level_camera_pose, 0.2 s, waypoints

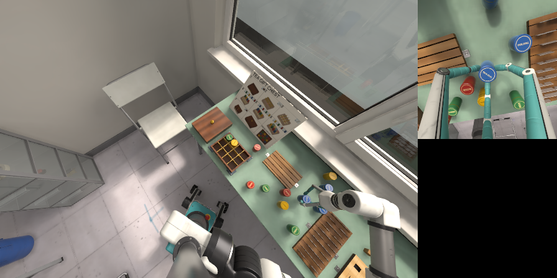R 524 832 -32, 0 100 0, -14 0 -99, 38, tips 0 -25 199, 22 13 199, -22 13 199. Base. Camera 907, -1 93 36, 100 1 0
R631708242500600500486500401038t500500500i500500500m500500500 B500500500

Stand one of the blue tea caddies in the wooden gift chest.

R626696247500600500487500401023t500517495i480488493m520487493
